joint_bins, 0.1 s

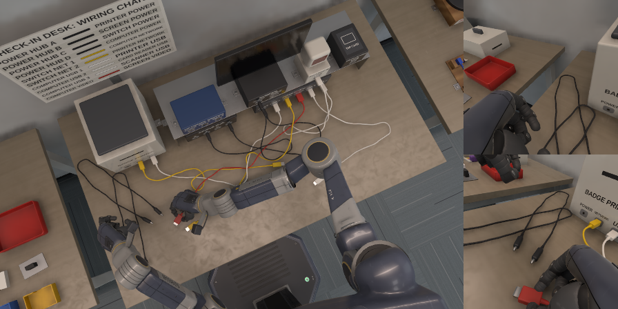R joints 6 67 -110 83 39 -29 81, 397 179 774, -26 39 -88, 83 55 0, 6, tips 16 32 124, 16 61 125, 6 44 69, -10 40 61, -21 39 55. L joints 4 5 22 120 2 -80 37, 457 331 873, 38 -29 -88, -61 -79 0, 13, tips 17 -27 107, 17 -67 108, 7 -43 74, -10 -40 66, -22 -39 59. Torso joints 539. Base. Camera 302 36 1996, 17 -8 -98, -42 -91 0

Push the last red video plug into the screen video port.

129 130 128 130 130 127 128 0 128 128 128 128 128 128 128 128 128 128 128 128 128 128 128 128 128 128 128 128 128 128 36 128 128 128 128 128 128 128 128 128 128 128 128 128 128 128 128 128 128 128
